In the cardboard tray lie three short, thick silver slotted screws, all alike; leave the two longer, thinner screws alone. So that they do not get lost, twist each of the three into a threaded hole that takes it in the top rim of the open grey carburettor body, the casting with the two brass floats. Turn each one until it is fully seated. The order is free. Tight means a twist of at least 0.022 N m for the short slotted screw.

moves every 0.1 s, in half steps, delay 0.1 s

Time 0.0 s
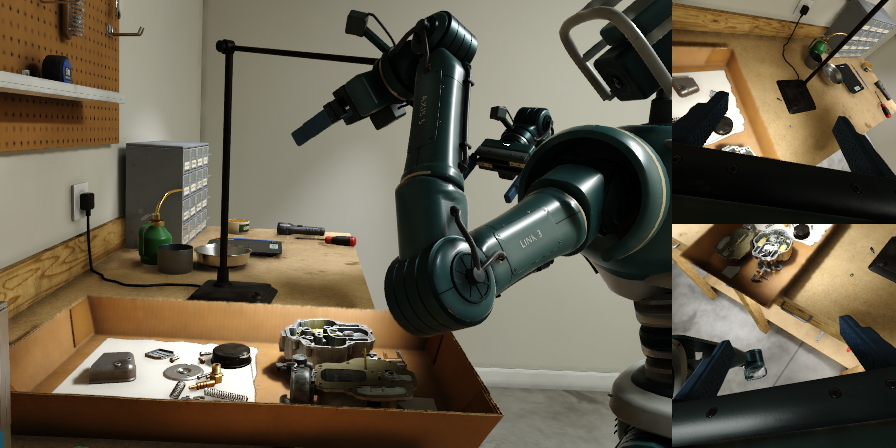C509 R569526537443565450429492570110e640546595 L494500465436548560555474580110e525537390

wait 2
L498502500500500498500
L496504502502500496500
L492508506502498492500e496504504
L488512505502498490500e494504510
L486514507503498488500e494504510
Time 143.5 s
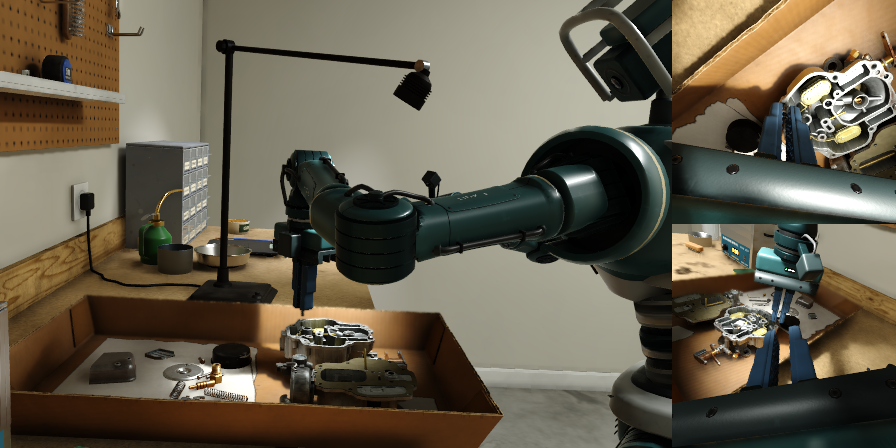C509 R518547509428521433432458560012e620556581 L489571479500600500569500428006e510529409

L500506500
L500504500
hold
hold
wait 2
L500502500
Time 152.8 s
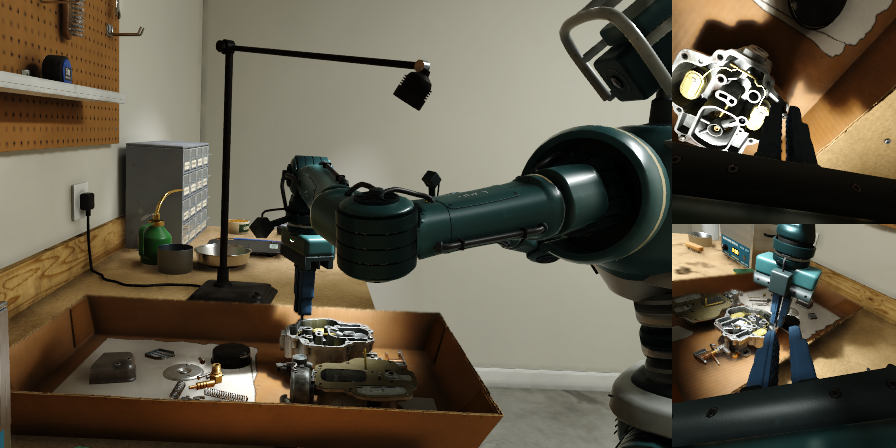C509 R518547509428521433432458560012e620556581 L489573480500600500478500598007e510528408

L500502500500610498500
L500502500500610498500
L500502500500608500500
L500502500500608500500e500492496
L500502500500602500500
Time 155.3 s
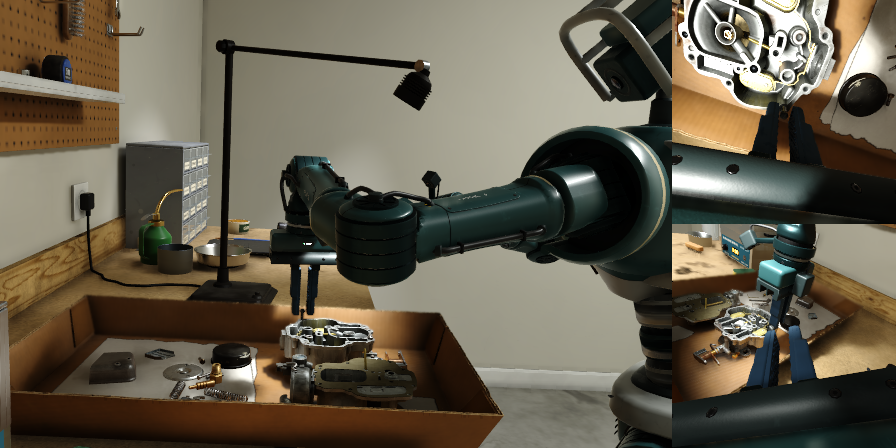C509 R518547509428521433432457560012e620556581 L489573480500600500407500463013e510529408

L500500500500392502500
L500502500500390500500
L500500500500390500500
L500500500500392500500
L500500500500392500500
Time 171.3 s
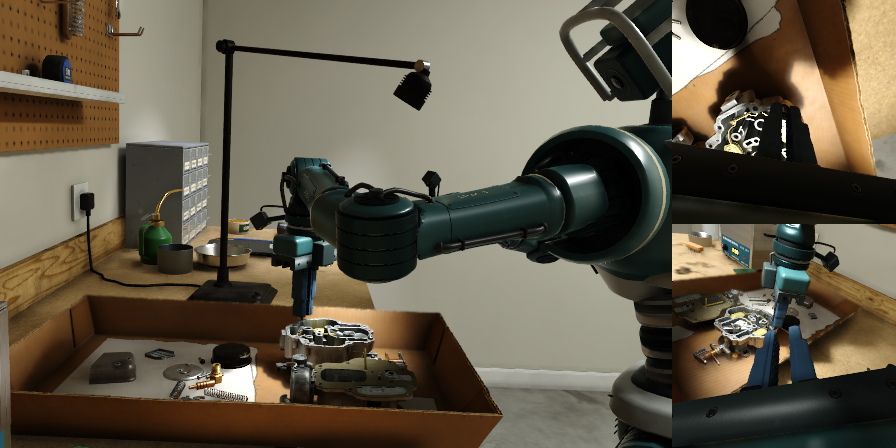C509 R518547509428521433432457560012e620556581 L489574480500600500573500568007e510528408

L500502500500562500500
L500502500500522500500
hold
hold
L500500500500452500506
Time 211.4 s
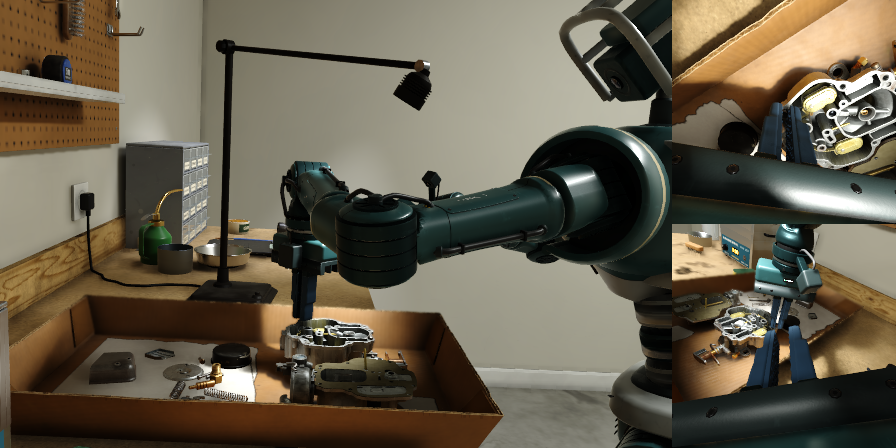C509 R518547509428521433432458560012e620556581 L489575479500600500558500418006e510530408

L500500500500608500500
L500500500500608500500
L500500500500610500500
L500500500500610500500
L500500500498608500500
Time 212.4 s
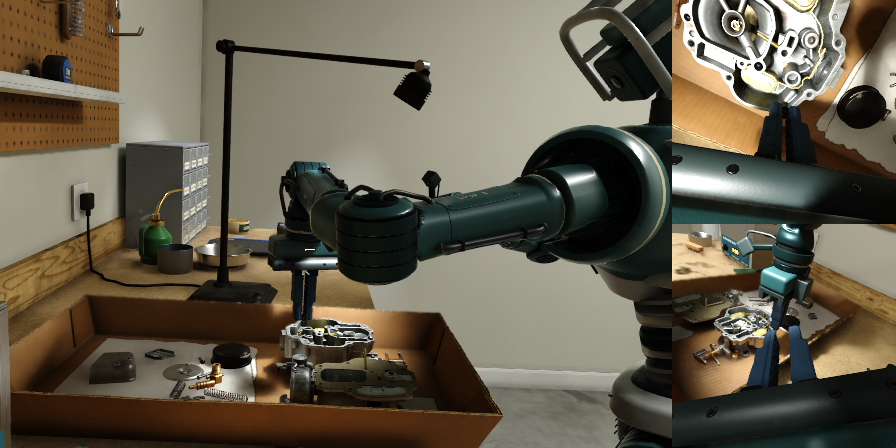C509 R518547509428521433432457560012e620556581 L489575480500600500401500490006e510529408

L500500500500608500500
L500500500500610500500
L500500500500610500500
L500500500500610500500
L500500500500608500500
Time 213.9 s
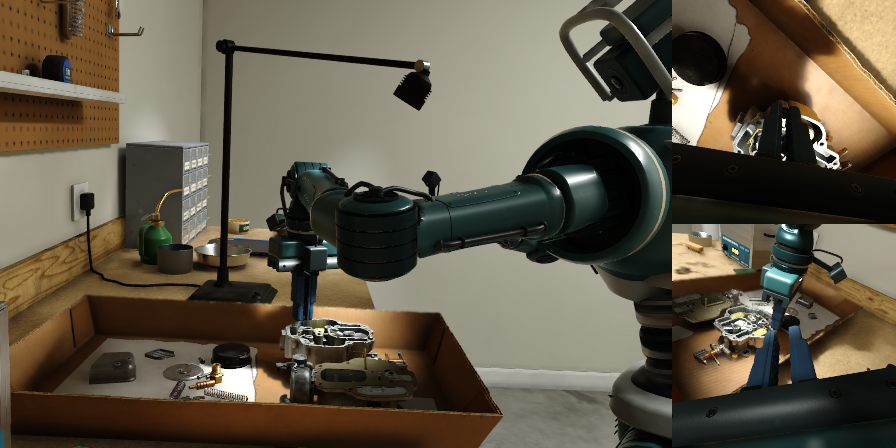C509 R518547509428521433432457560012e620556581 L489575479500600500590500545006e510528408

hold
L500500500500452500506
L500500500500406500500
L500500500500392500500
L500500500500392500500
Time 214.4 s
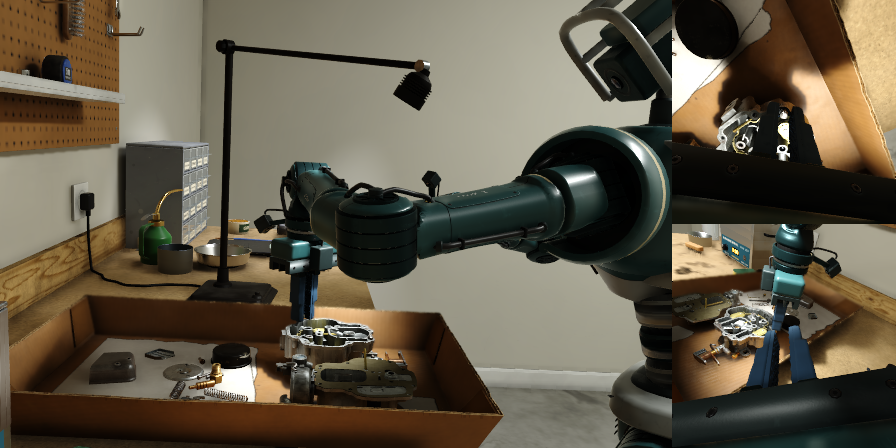C509 R518547509428521433432458560012e620556581 L489575479500600500552500585012e510529408

L500500500500392500500e500496498
L500500500500390500500
L500498500500392502500
L500500500500392500500
L500500500500390500500
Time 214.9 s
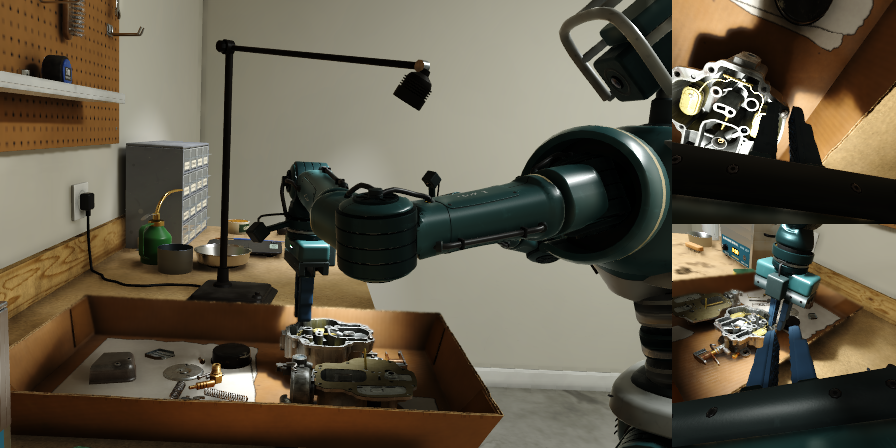C509 R518547509428521433432458560012e620556581 L489575479500600500453500588012e510529408

L500500500500390500500
L500500500500392502500
L500500500500392502500
L500500500500392500500e500498498
L500500500502390500500
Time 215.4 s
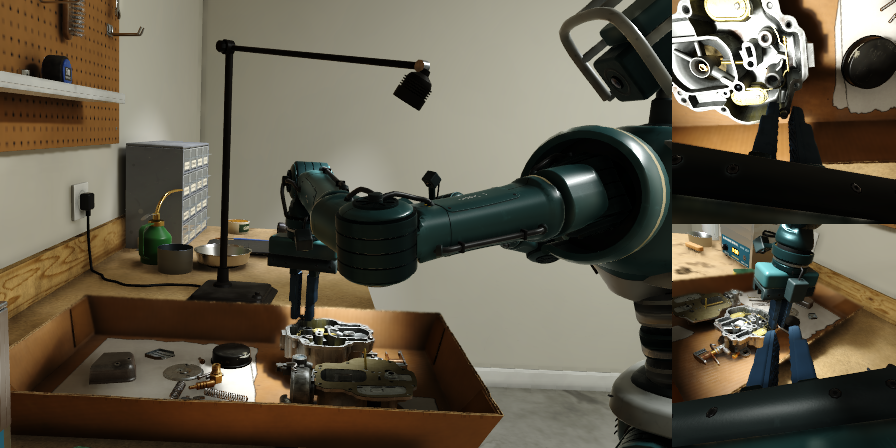C509 R518547509428521433432458560012e620556581 L489575479500600500400500504012e510529408

L500500500500390500500
L500500500500392500500
L500500502500392500500
L500500500500392500500
L500502500500390500500e500496498
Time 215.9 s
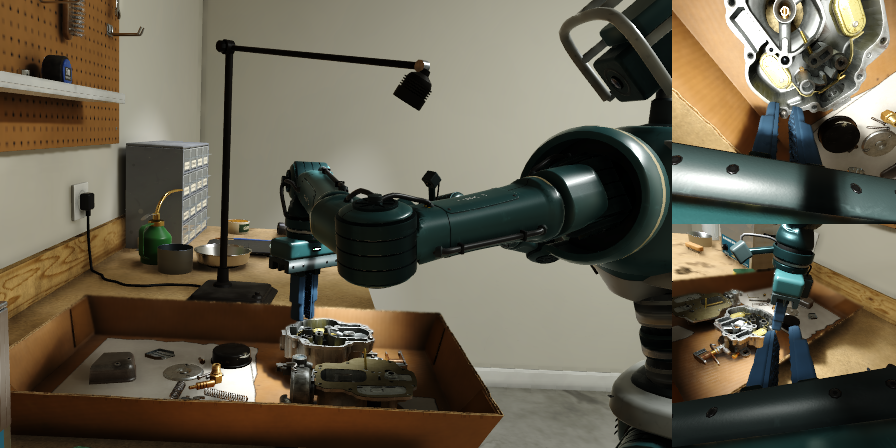C509 R518547509428521433432458560012e620556581 L489575479500600500446500416012e510530408

L500502500500390502500
L500498500500390502500
L500500500502392500500
L500500500502392500500
L500500500500390500500
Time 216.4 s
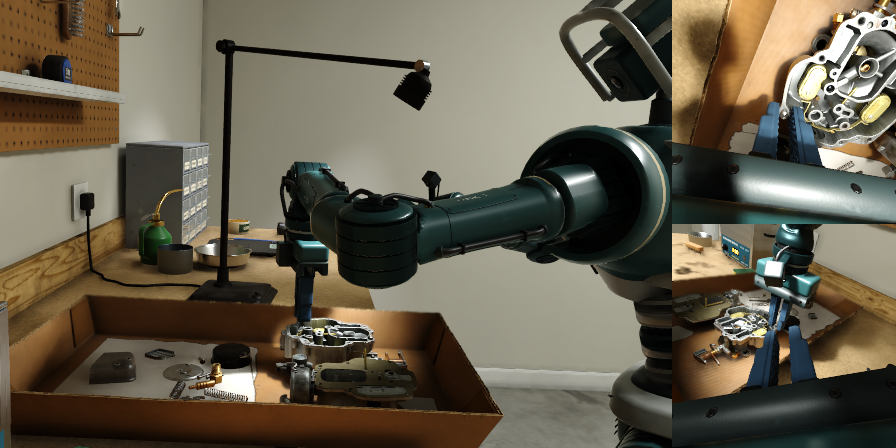C509 R518547509428521433432458560012e620556581 L489575479500600500545500411012e511530408

L500500500500390500500
L500500500500392500497
L500500500500392500497e500496498
L500500500500406500497
L500500500500482500500
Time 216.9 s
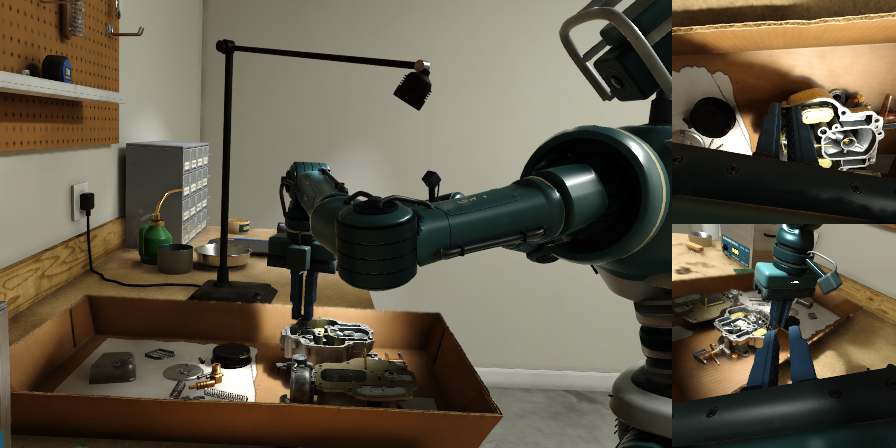C509 R518547509428521433432457560012e620556581 L489575480500600500599500489007e511530408

L500500500500566500500
L500500500500602500500
L500500500500608500497
L500500500500610500500
L500500500500610500500
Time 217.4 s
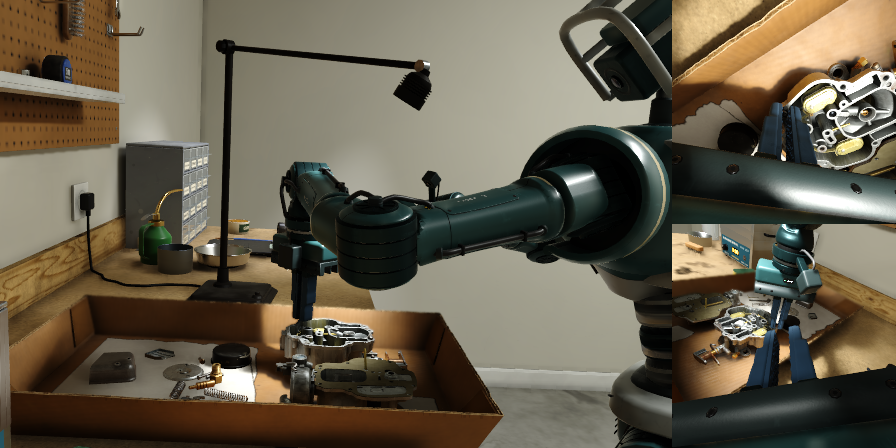C509 R518547509428521433432458560012e620556581 L489575480500600500558500418006e511530408

L500500500500608500500
L500500500500608500500
L500500500498608500500e498492500
L500500500498610500500
L500500500500610498500
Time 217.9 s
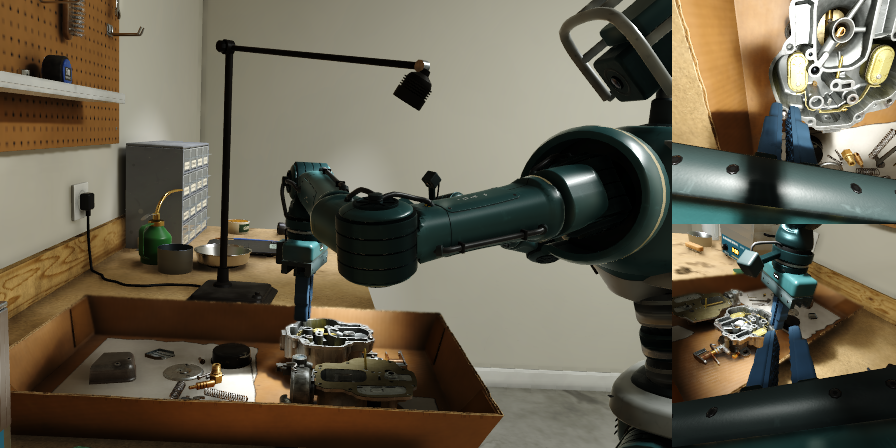C509 R518547509428521434432458560012e620556581 L489575480500600500459500409006e510529408

L500500500500608498500
L500500500500608500500
L500500500500610500500
L500500500500610500500
L500500500500608500500
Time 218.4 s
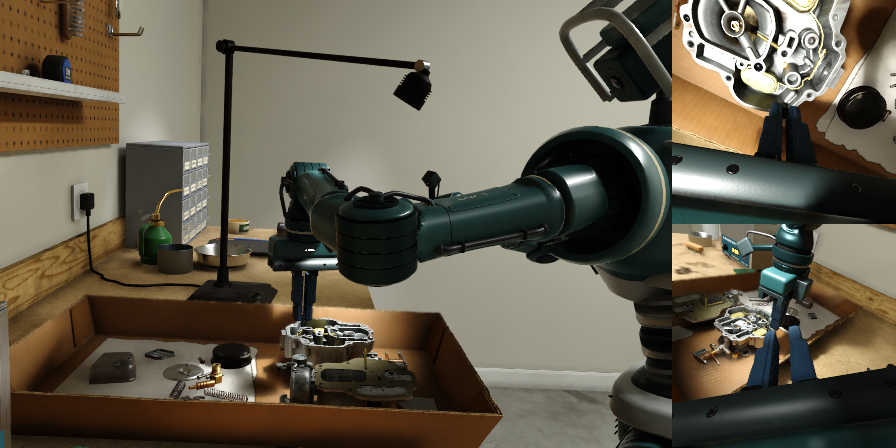C509 R518547509428521433432457560012e620556581 L489575479500600500401500490006e511529408

L500500500500608500500
L500500500500610500500
L500500500500610500500e498490502
L500500500500608500500
L500500500500608500500
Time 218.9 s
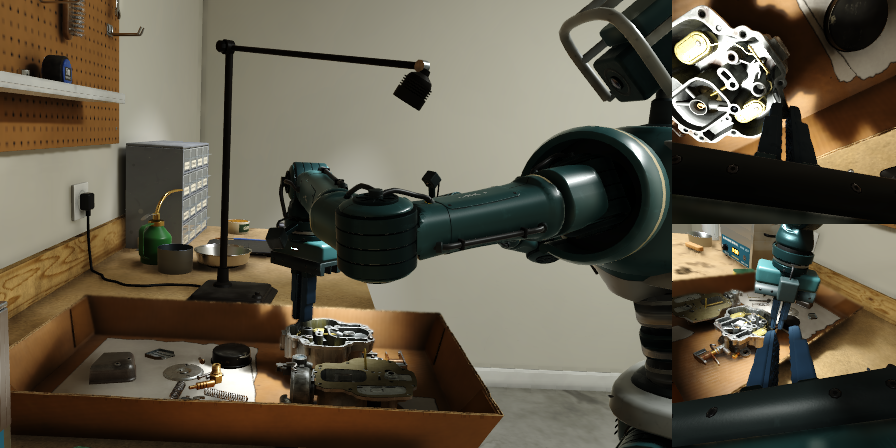C509 R518547509428521433432457560012e620556581 L489575479500600500441500581006e510528408

L500500500500608500500
L500500500500610500500
L500500500500610500500
L500500500500608500500
L500500500500608500500
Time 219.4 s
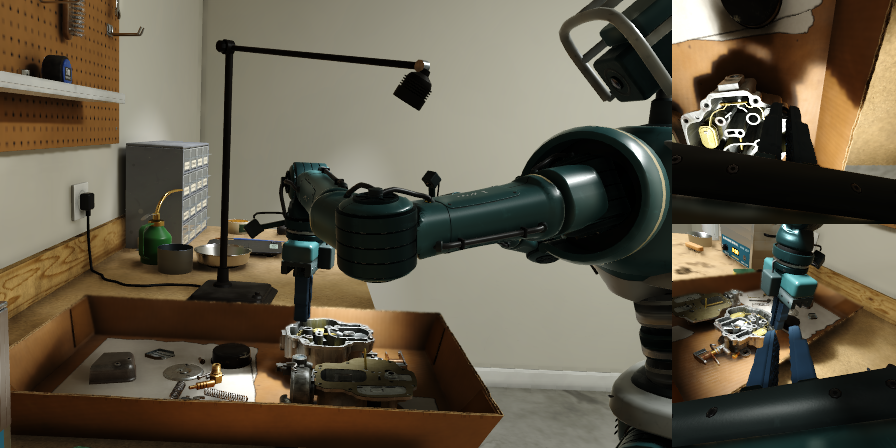C509 R518547509428521433432458560012e620556581 L489575479500600500540500592006e510528408

L500500500500610500500
L500500500500602500500
L500500500500562500500
L500500500500522500500
hold
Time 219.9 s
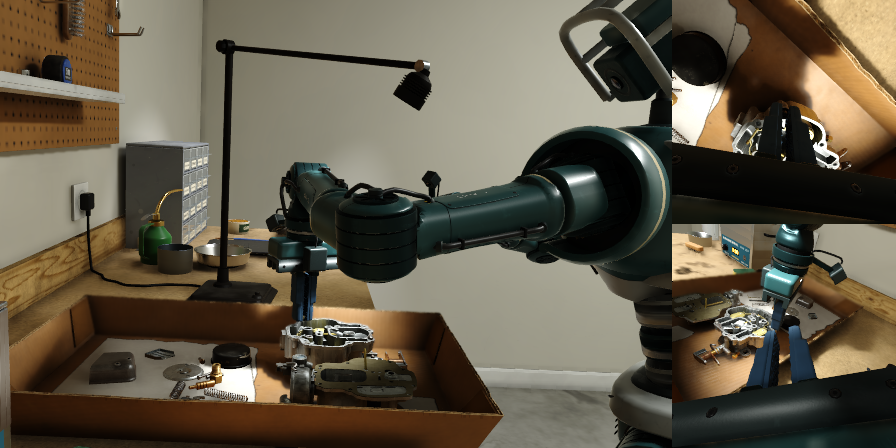C509 R518547509428521433432458560012e620556581 L489576480500600500589500545006e510528408

hold
L500500500500452500506
L500500500500406500500e500494498
L500500500500392500500
L500500500500392500500
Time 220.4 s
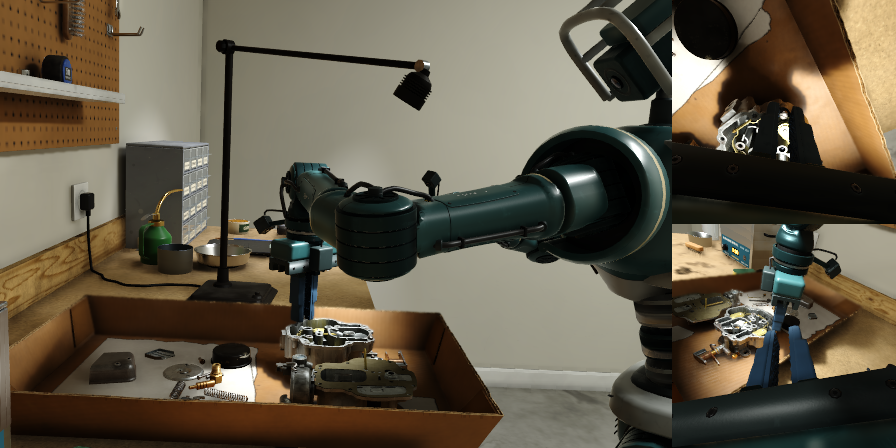C509 R518547509428521433432457560012e620556581 L489575480500600500552500585012e510528408

L500500500500392500500
L500500500500392502500
L500500500500392502500
L500500500500390500500
L500500500500390500500
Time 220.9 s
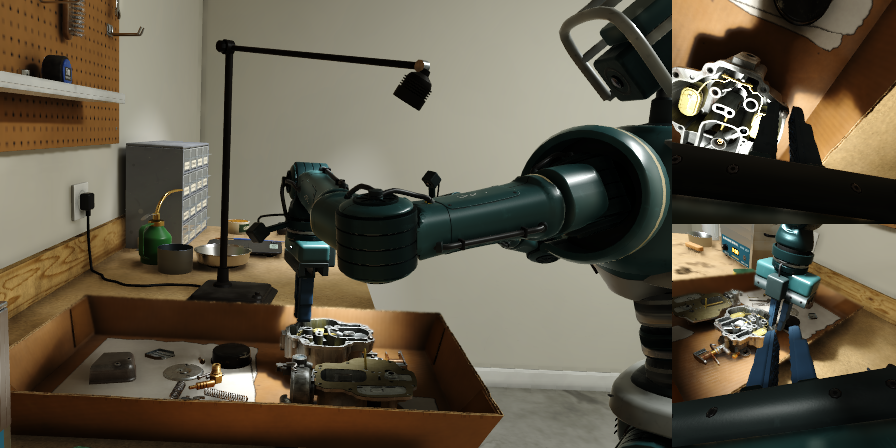C509 R518547509428521433432458560012e620556581 L489575480500600500453500588012e510529408

L500500500500392500500
L500500500500392500500e500498498
L500500500500390500500
L500500500500390502500
L500500500500392500500
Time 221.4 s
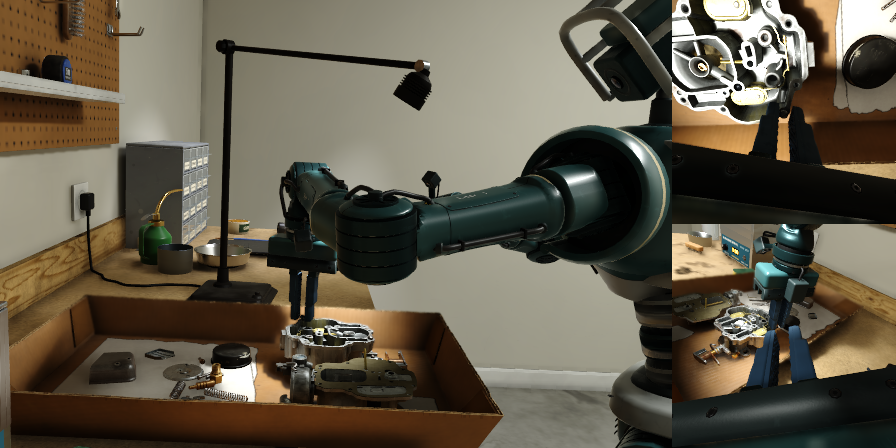C509 R518547509428521434432458560012e620556581 L489576479500600500400500504012e510529408

L500500500500392500500
L500500500500390500500
L500500500500390500500e500496498
L500500500500392502500
L500500500500392502500
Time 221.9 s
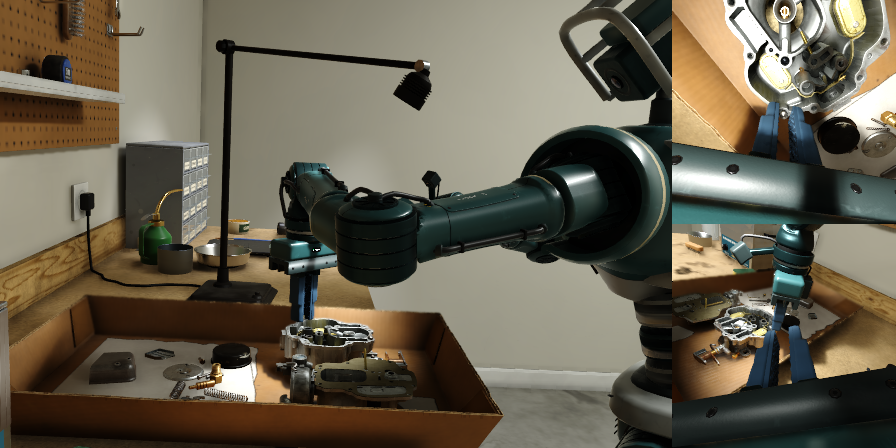C509 R518547509428521433432457560012e620556581 L489575479500600499446499416012e510529408

L502500500502392500500
L500500500502390500500
L500500500500390500500
L500500500500392500500
L500500500500392500500e500498498
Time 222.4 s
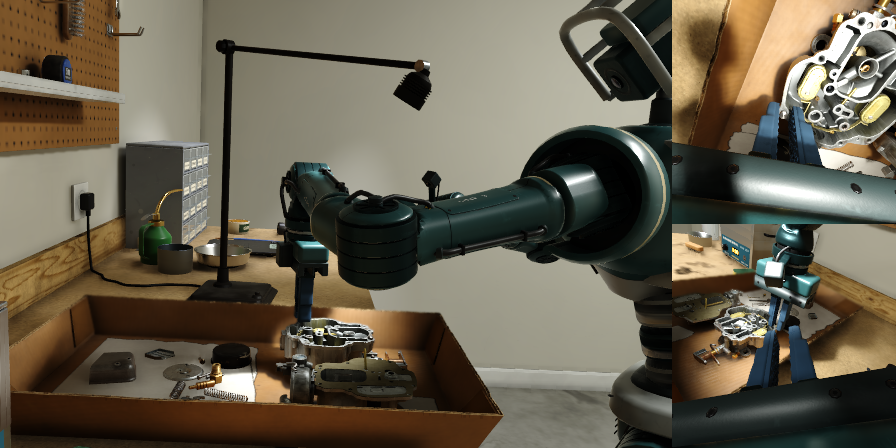C509 R518547509428521433432458560012e620556581 L489575479500600500545500411012e511531408

L500500500500392500500
L500500500500390502497
L500500500500390502497
L500500500500406500497
L500500500500484500500
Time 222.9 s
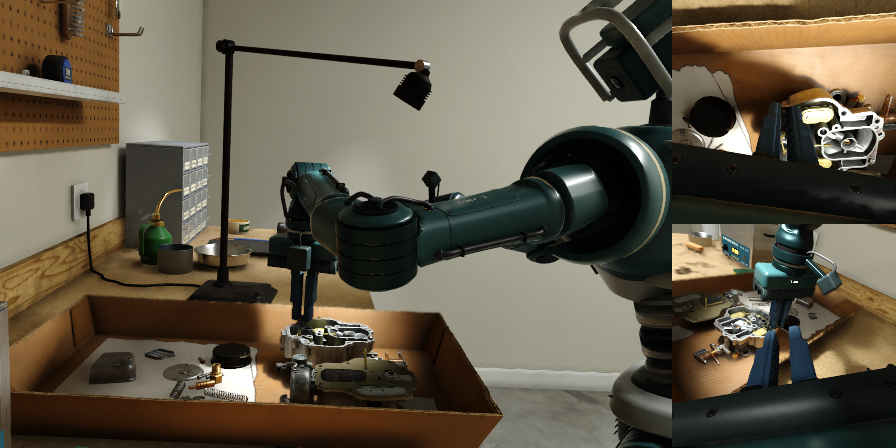C509 R518547509428521433432458560012e620556581 L489575479500600500599500490007e511531408

L500502500500566500500
L500502500500602500500
L500502500500608498500e500492496
L500502500500610498500
L500502500500610500500
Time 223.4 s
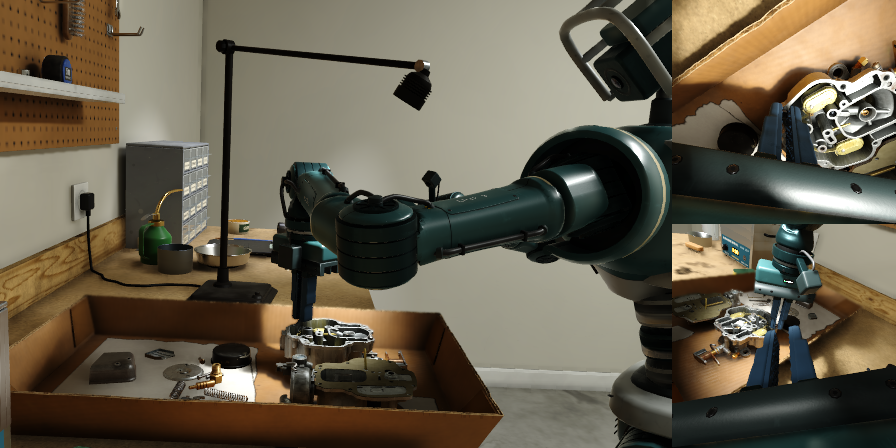C509 R518547509428521433432457560012e620556581 L489575479500600500558500418007e511530408

L500502500500608500500
L500502500500608500500
L500502500498608500500
L500502500498610500500
L500502500500610498500
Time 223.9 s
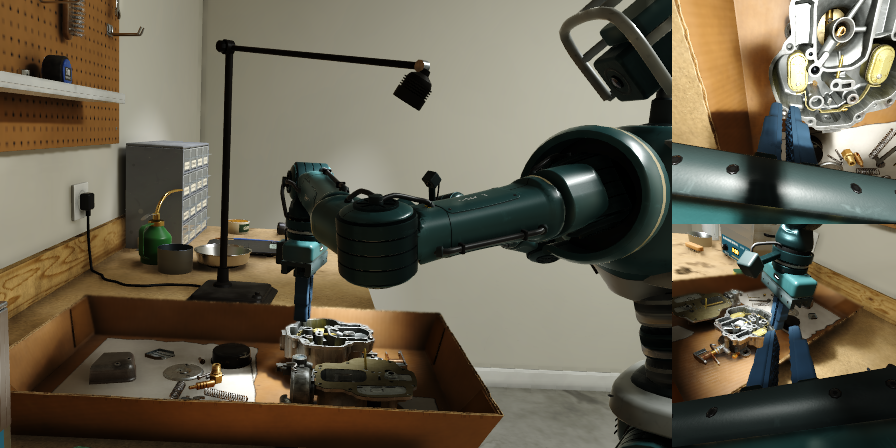C509 R518547509428521433432458560012e620556581 L489575480499600500459499409007e511530408

L500502500500608498500
L500502500500608500500e498490502
L500502500498610500500
L500502500498610500500
L500502500500610500500
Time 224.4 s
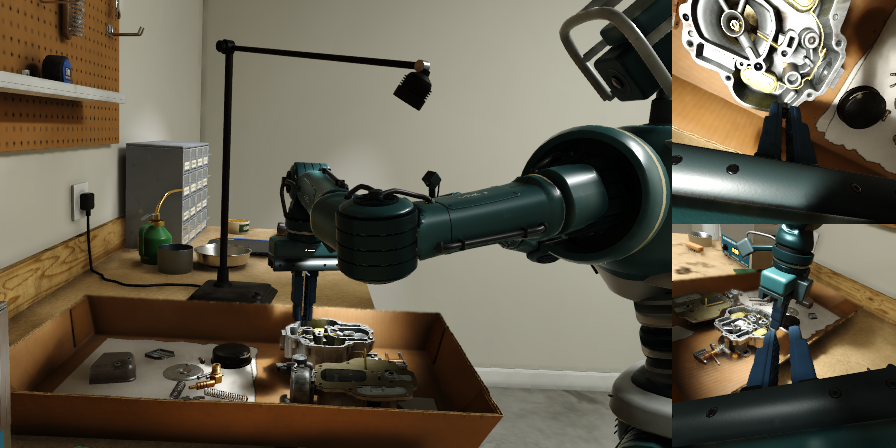C509 R518547509428521433432458560012e620556581 L489575480500600500401500490007e510529408

L500502500500608500500
L500502500498608500500
L500500500498610500500
L500500500500610498500
L500500500500608498500
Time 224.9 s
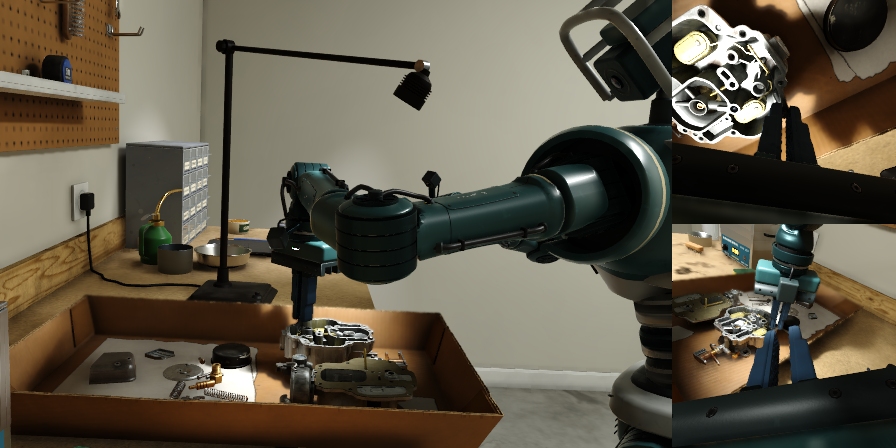C509 R518547509428521433432458560012e620556581 L489576480500600500441500581007e510529408

L500500500500608500500
L500502500500610500500
L500502500500610500500
L500500500500608500500e500492496
L500500500500608500500
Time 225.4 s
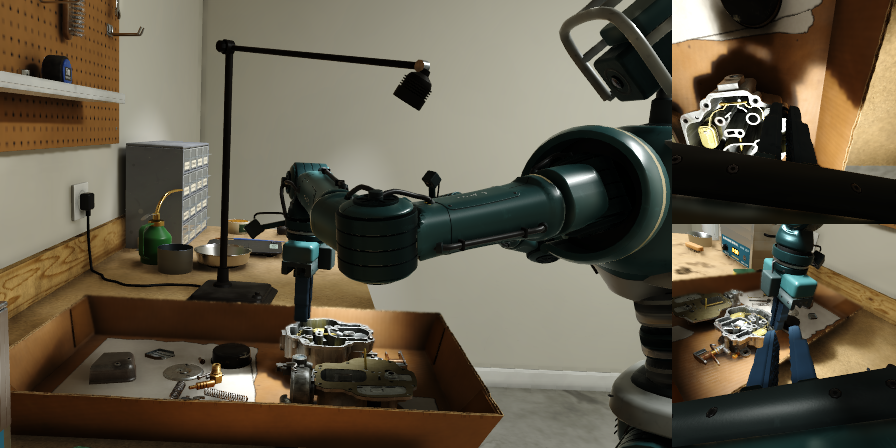C509 R518547509428521433432457560012e620556581 L489576480500600500539500592007e510528408

L500500500500610500500
L500500500500602500500
L500500500500562500500
hold
L500500500500504500500
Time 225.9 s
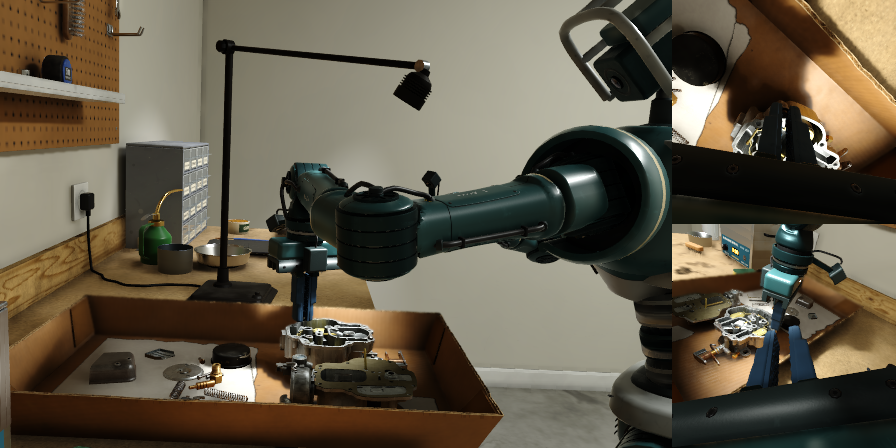C509 R518547509428521433432458560012e620556581 L489576479500600500589500545007e510528408

L500500500500500500500
L500500500500492500506
L500500500500454500500
L500500500500412500500
L500500500500394500500
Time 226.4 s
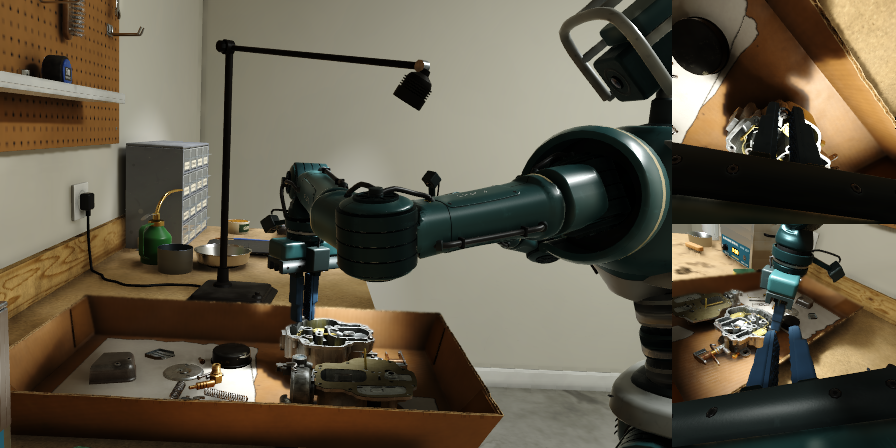C509 R518547509428521433432458560012e620556581 L489576479500600500569500573013e510528408

L500498500500392500500
L500500500500390502500e500496498
L500500500500390502500
L500498500500392500500
L500502500500392500500
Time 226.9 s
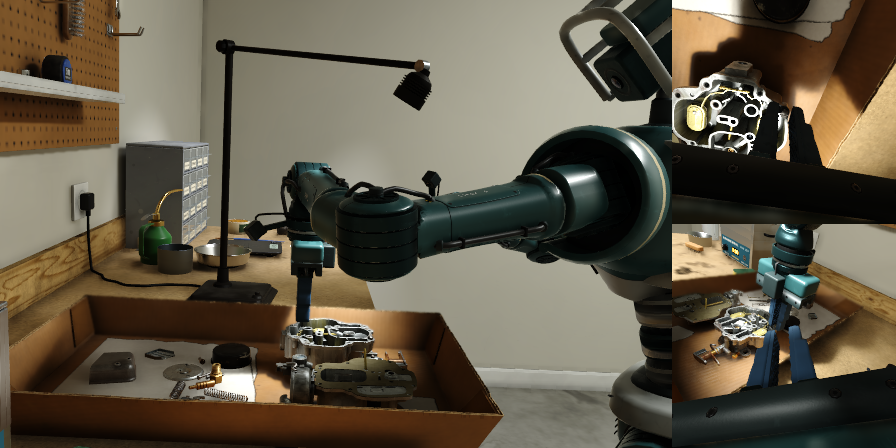C509 R518547509428521433432457560012e620556581 L489575479500600500472500596013e510528408

L500500500500392500500
L500500500500390500500
L500500500500390500500
L500500500500392500500
L500500500500392500500e500496498
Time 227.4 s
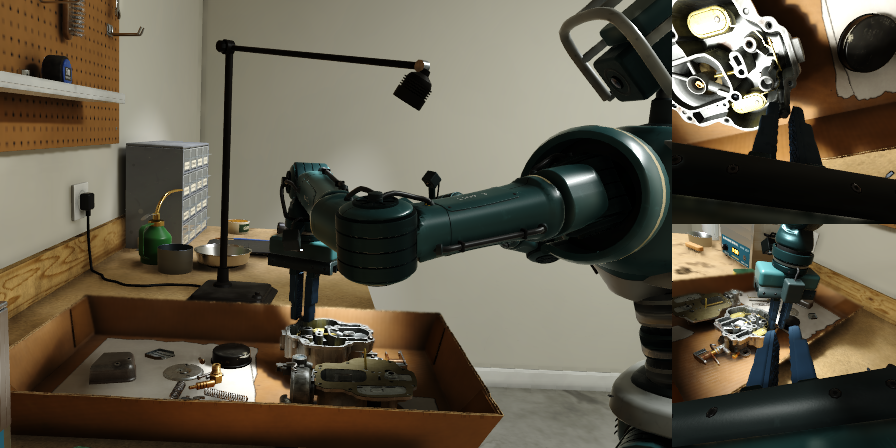C509 R518547509428521433432458560012e620556581 L489575479500600500403500525013e510529408

L500500500500390502500
L500500500500390502500
L500500500500392500500
L500500500502392500500
L500500500502390500500
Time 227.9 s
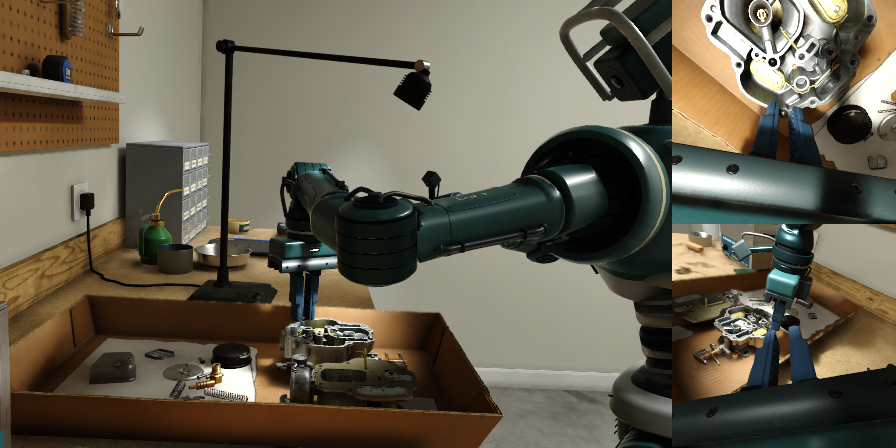C509 R518547509428521433432458560012e620556581 L489575479500600500430500429013e511530408

L500500500500390500500
L500500500500392500500e498496504
L500500500500392500500
L500500500500390500500
L500502500500390500500
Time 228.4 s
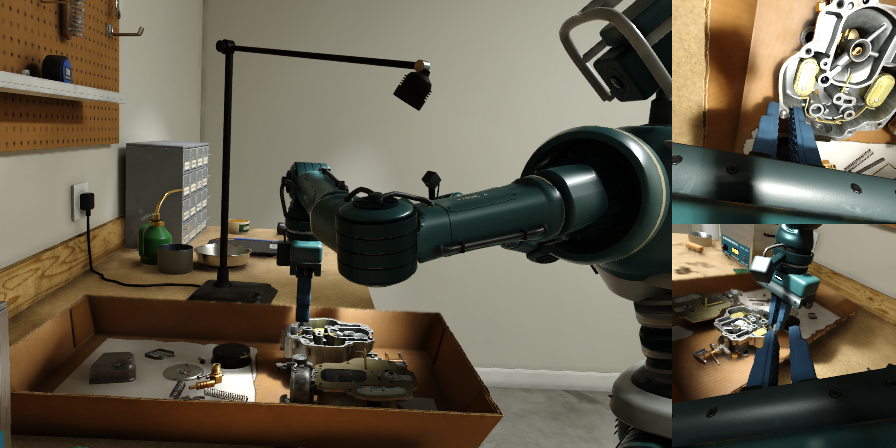C509 R518547509428521433432458560012e620556581 L489575479500600500526500403013e511530408

L500500500500392502500
L500500500500392502500
L500500502502390500497
L500500500502390500500
L500500500500408500497e500496498
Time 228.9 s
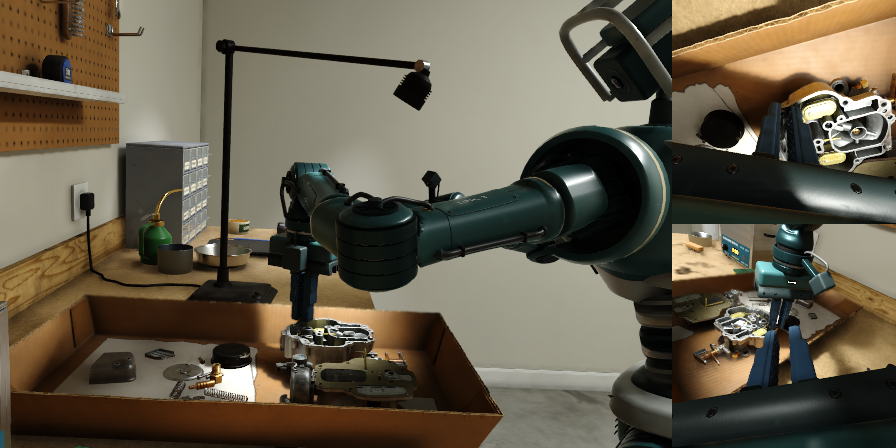C509 R518547509428521433432458560012e620556581 L489576479500600500597500474009e511531408

L500500500500484500500
L500500500500566500500
L500500500500602500500
L500500500500608500500
L500500500500610500500
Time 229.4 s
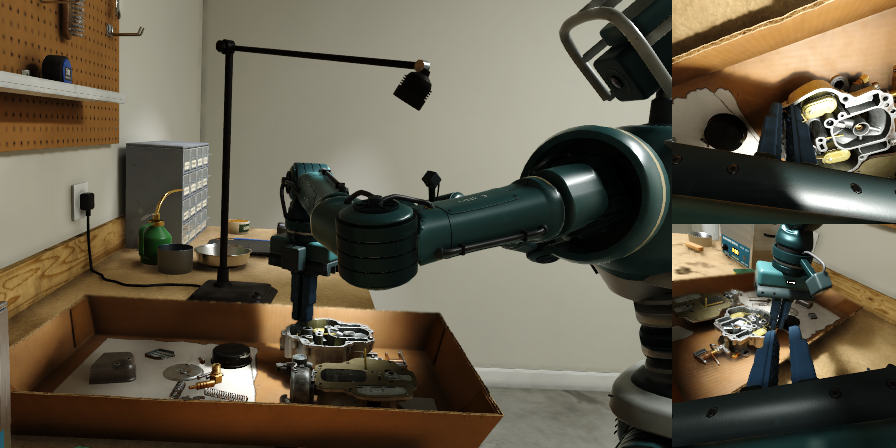C509 R518547509428521433432458560012e620556581 L489576479500600500574500432007e511530408

L500500500498610500500
L500500500498608500500
L500500500500608498500
L500500500500610498500
L500500500500610500500e500492496
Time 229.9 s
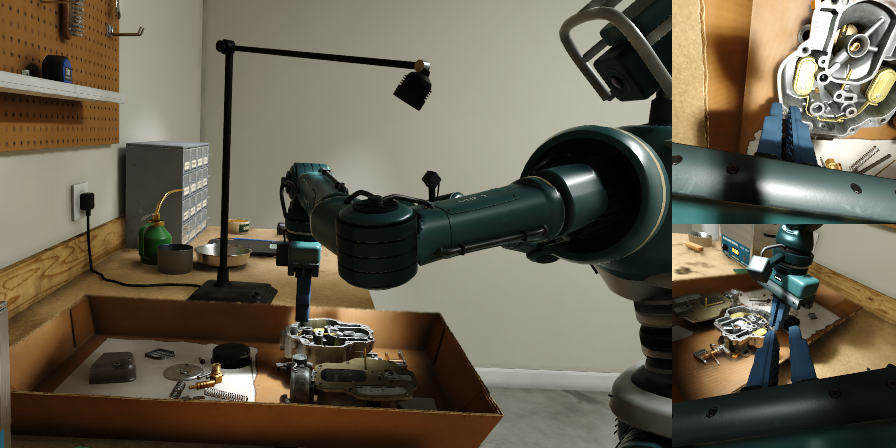C509 R518547509428521433432458560012e620556581 L489576480500600500479500402007e511530408

L500500500500610500500
L500500500500610500500
L500500500498608500500
L500500500498608500500
L500500500500610500500
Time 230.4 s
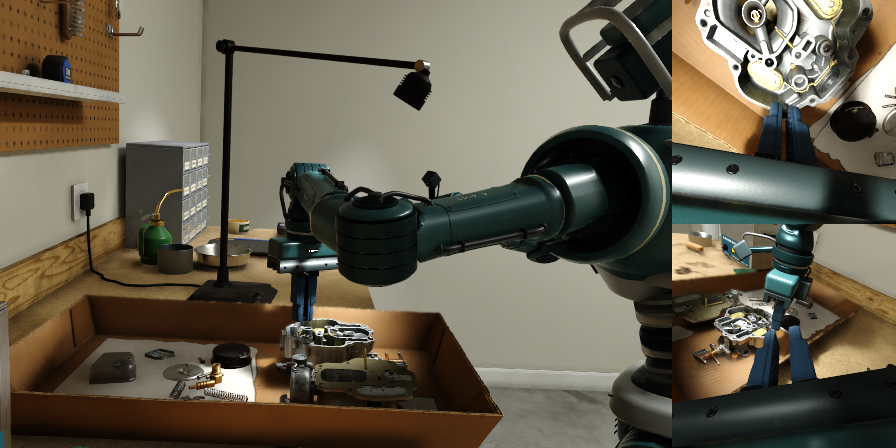C509 R518547509428521433432458560012e620556581 L489576480500600500405500469007e510529408

L500500500500610500500
L500500500500608500500
L500500500500608500500
L500500500500610500500
L500500500500610500500e498492502
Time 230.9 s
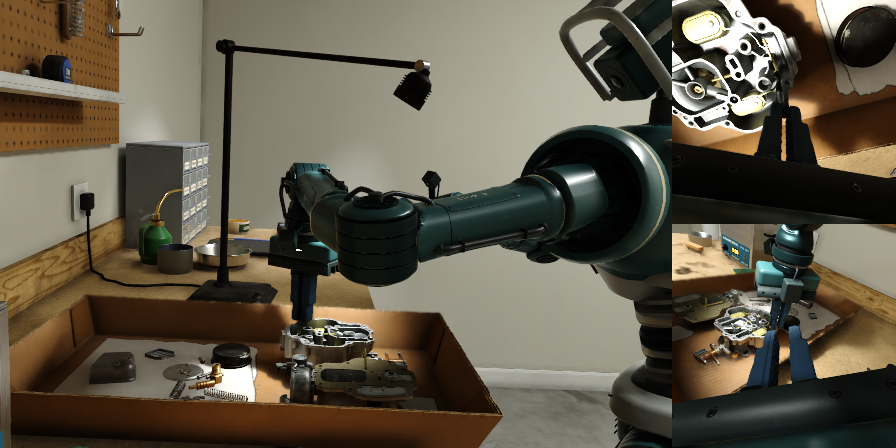C509 R518547509428521433432458560012e620556581 L489576480500600500425500567007e511529408

L500500500500610500500
L500500500500608500500
L500500500500608500500
L500500500500608500500
L500500500500610500500
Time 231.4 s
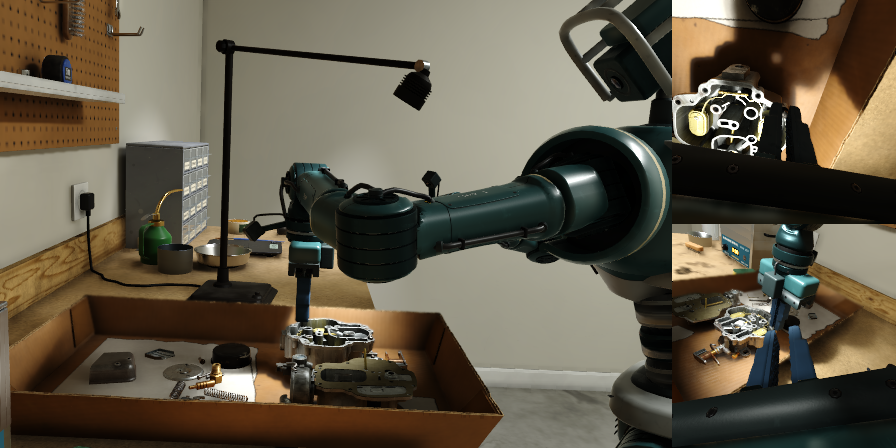C509 R518547509428521433432458560012e620556581 L489576480500600500520500598007e510528408

L500500500500610500500
L500500500500608500500
L500500500500600500500
L500500500500564500500
hold
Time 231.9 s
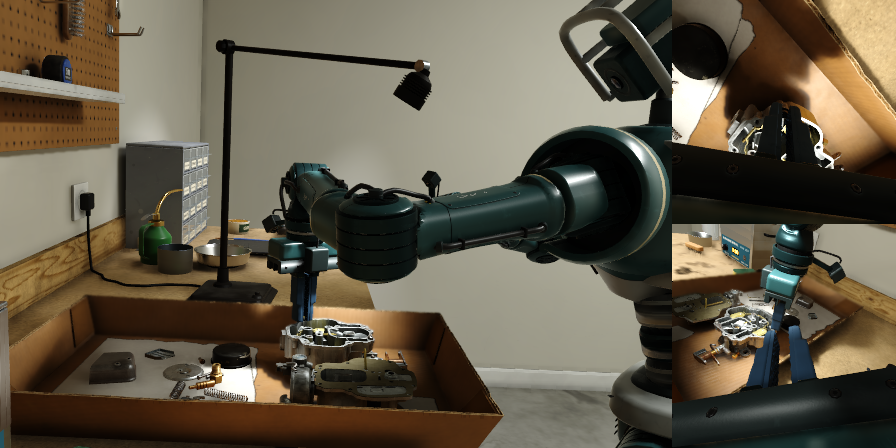C509 R518547509428521433432458560012e620556581 L489576480500600500589500546007e510528408

hold
hold
L500500500500454500506e500496498
L500500500500408500500
L500500500500392500500
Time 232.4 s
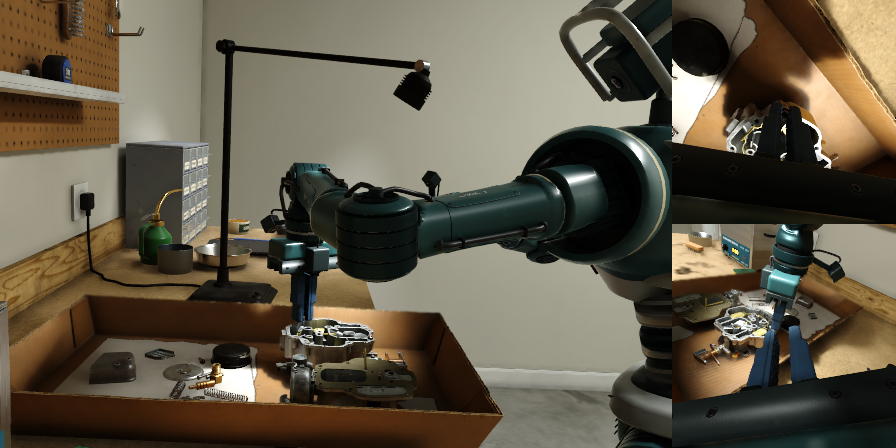C509 R518547509428521433432458560012e620556581 L489576480500600500569500572013e510528408

L500500500498390500500
L500498500500390500500
L500500500500392502500e500496498
L500500498500392500500
L500500500500390500500
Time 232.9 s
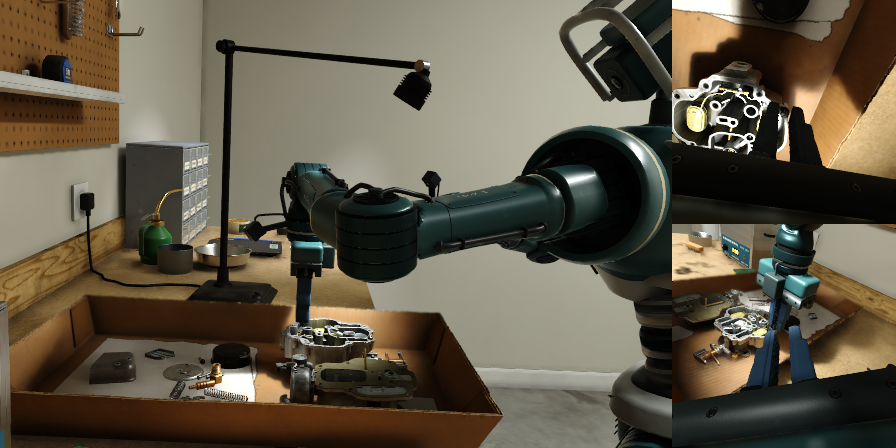C509 R518547509428521433432458560012e620556581 L489575479500600500473500596013e510528408

L500502500500390500500
L500500500500392500500
L500500500500392500500
L500500500500390500500
L500500500500390500500
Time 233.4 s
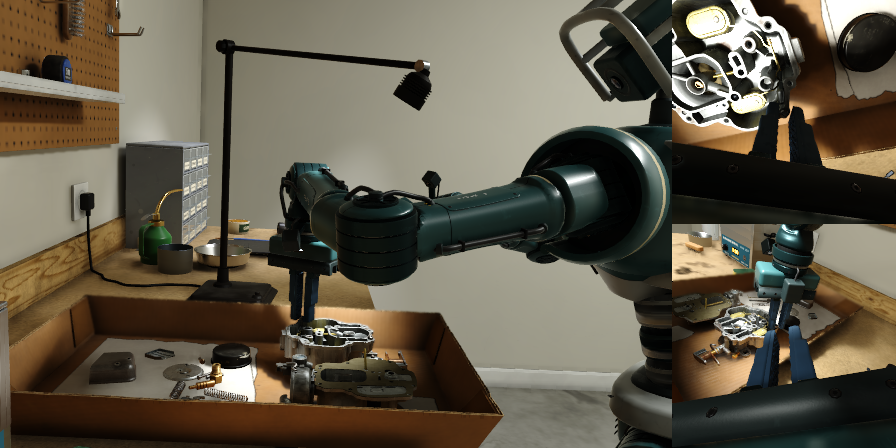C509 R518547509428521433432458560012e620556581 L489576479500600500403500524013e511529408

L500500500500392500500e500496498
L500500500500392500500
L500498500500392500500
L500500500500392500500
L500500500500390502500
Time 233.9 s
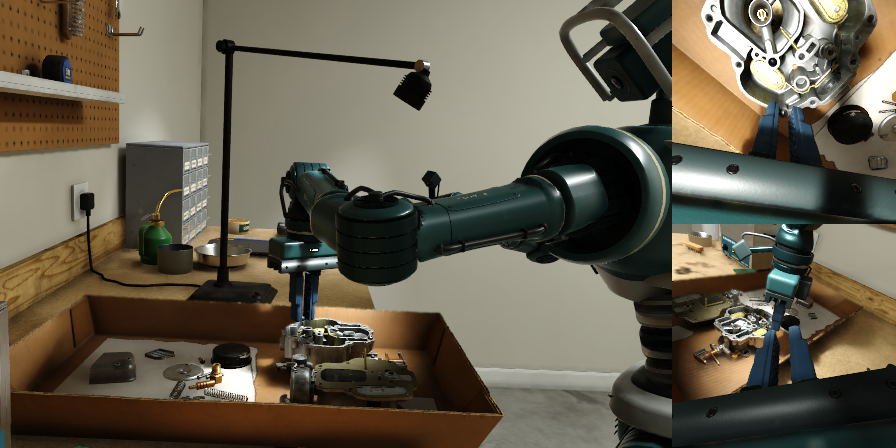C509 R518547509428521433432457560012e620556581 L489575479500600500430500429013e511529408

L500500500500390500500
L500500500500392500500
L500500500500392500500
L502500500500390500500e500496498
L500500500500392500500
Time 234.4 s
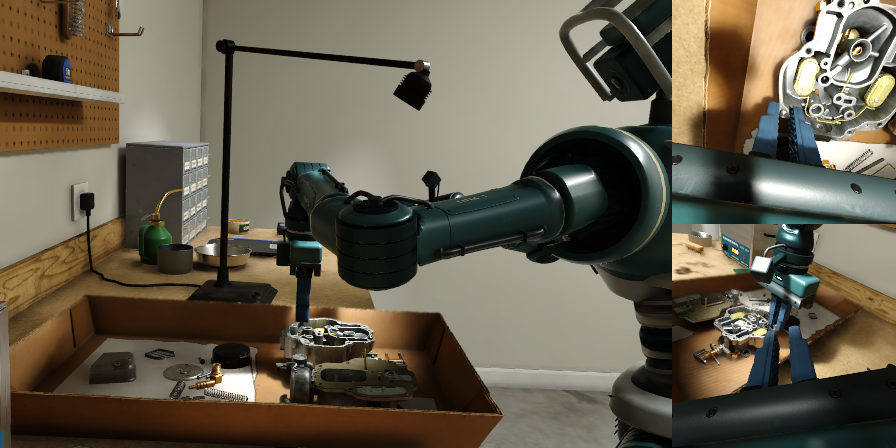C509 R518547509428521433432458560012e620556581 L489575479500600500526500403013e511530408

L500500500500392502500
L500502500500390502500
L500500500502390500497
L500500500502392500500
L500500500500408500497
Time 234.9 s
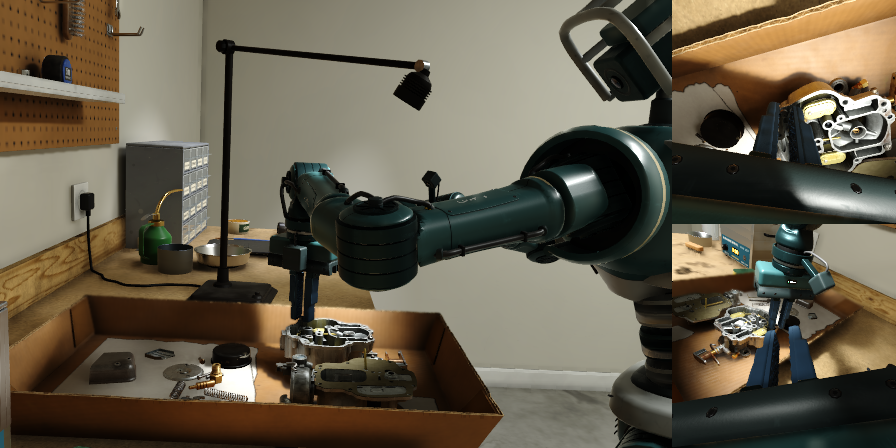C509 R518547509428521433432458560012e620556581 L489576479500600500596500474009e511531408

L500500502500484500497
L500500500500564500500e498492502
L500500500500602500500
L500500500500608500500
L500500500500608500500
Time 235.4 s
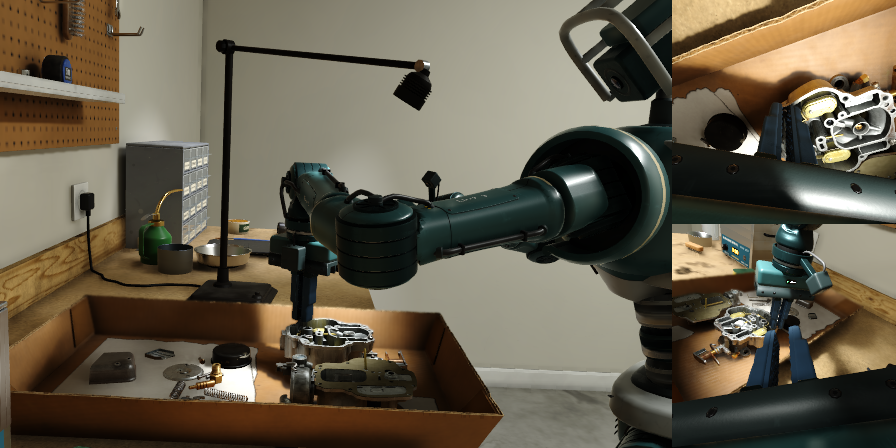C509 R518547509428521433432458560012e620556581 L489576479500600500574500432007e511530408

L500500500500610500500
L500500500500610500500
L500500500498610500500
L500500500498610500500
L500500500500608498500
